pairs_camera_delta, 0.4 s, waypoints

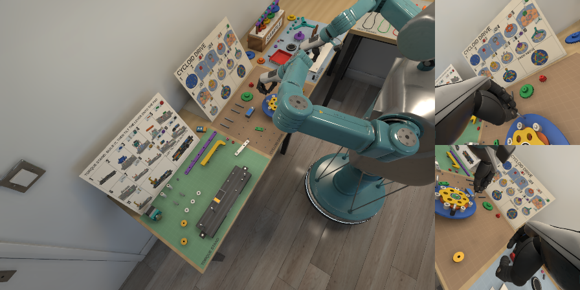R 414 -395 1057, 13 47 87, -95 -19 25, 10, tips 17 29 106, 17 65 108, 6 44 74. L 226 -250 1019, 9 44 89, 97 16 -18, 3, tips 15 -38 124, 24 -55 126, 6 -57 125. Base. Camera 916, -13 -47 -87

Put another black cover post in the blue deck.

R: position x=+0 y=+0 z=+0 grip=+1 thumb thumb_x=+0 thumb_y=+0 thumb_z=+0 index index_x=+0 index_y=+0 index_z=+0 middle middle_x=+0 middle_y=+0 middle_z=+0 | L: position x=+1 y=+3 z=+5 grip=-3 thumb thumb_x=+1 thumb_y=-7 thumb_z=-2 index index_x=-1 index_y=+4 index_z=-1 middle middle_x=+0 middle_y=+4 middle_z=-2 | base forward=+0 left=+0 turn_left=+0.0
